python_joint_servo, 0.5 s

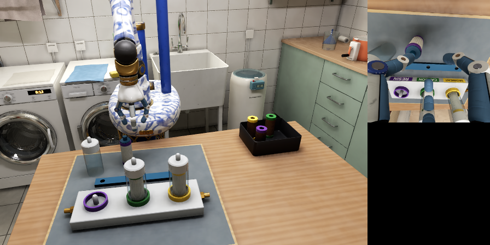R joints 34 4 35 128 -3 49 -59, 384 3 1041, 1 0 -100, 46 89 1, 57, tips 0 -36 147, 32 18 147, -32 18 146. Torso joints 582. Base. Camera 1278 70 1507, -88 11 -47, 13 99 -2
arm.servo_j([0.590, 0.063, 0.615, 2.233, -0.045, 0.849, -1.037])
arm.gripper.move(0.057)
arm.move_thumb(0.000, -0.036, 0.147)
arm.move_index(0.032, 0.018, 0.147)
arm.move_middle(-0.032, 0.018, 0.146)
torso.move(0.582)
base.move(0.000, 0.000, 0.000)

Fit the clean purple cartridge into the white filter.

arm.servo_j([0.629, 0.126, 0.551, 2.251, -0.101, 0.785, -1.052])
